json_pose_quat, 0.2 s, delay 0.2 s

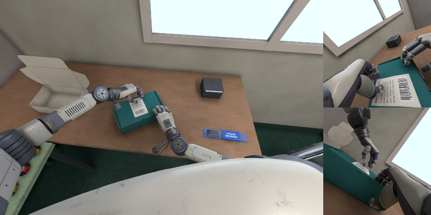R 482 -84 59, 72 14 -68, 67 13 73, 53, tips 15 13 124, 21 81 125, 4 82 125, -13 80 122, -28 82 109. L 591 -4 98, 6 -36 -93, -48 81 -34, 23, tips 15 -28 124, 21 -65 125, 4 -66 125, -12 -66 121, -27 -68 109. Base. Head -14 57. Camera 116 -17 718, 53 -13 -84, -24 -97 0
{"right": {"position": [0.482, -0.084, 0.059], "rotation": [0.254, 0.584, 0.707, 0.307], "gripper": 0.053, "thumb": [0.015, 0.013, 0.124], "index": [0.021, 0.081, 0.125], "middle": [0.004, 0.082, 0.125], "ring": [-0.013, 0.080, 0.122], "little": [-0.028, 0.082, 0.109]}, "left": {"position": [0.591, -0.004, 0.098], "rotation": [0.016, 0.250, -0.950, 0.185], "gripper": 0.023, "thumb": [0.015, -0.028, 0.124], "index": [0.021, -0.065, 0.125], "middle": [0.004, -0.066, 0.125], "ring": [-0.012, -0.066, 0.121], "little": [-0.027, -0.068, 0.109]}, "base": [0.000, 0.000, 0.000], "head": [-0.248, 0.999]}

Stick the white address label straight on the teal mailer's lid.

{"right": {"position": [0.483, -0.083, 0.055], "rotation": [0.251, 0.585, 0.709, 0.305], "gripper": 0.051, "index": [0.021, 0.079, 0.125], "middle": [0.004, 0.078, 0.126], "little": [-0.028, 0.083, 0.109]}, "left": {"position": [0.558, -0.007, 0.095], "rotation": [0.012, 0.279, -0.943, 0.184], "gripper": 0.029, "thumb": [0.015, -0.022, 0.125]}}
